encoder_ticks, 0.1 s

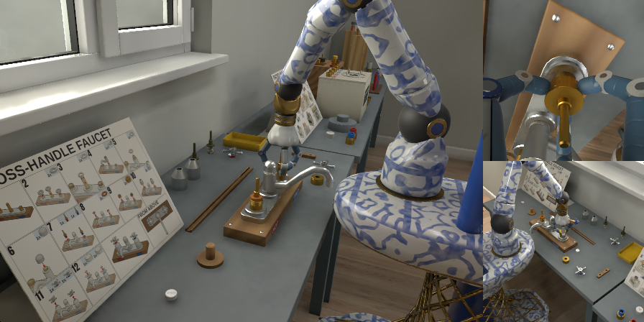R joints -31 31 -46 129 40 35 140, 408 -54 75, 1 0 -100, -100 10 -1, 34, tips 0 -25 132, 22 13 132, -21 13 132. Torso joints 477. Base. Camera 127 1008 556, 33 -86 -38, -93 -37 5
1693,2398,1523,3515,2505,2445,3645,34,0,-25,132,22,13,132,-21,13,132,477,0,0,2048

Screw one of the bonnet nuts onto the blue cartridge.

1697,2397,1529,3513,2501,2444,3629,36,0,-26,132,23,13,132,-22,14,132,477,0,0,2048
